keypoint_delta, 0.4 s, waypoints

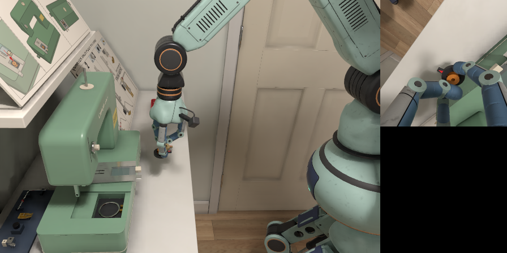R -39 468 664, -2 100 -2, -97 -2 -24, 30, tips 0 19 122, 21 12 149, -22 12 149. Base. Camera 576, 2 52 86, 100 -5 0

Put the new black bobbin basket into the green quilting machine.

R485497400474501496501498510t500500500i496499499m504499499 B500500500
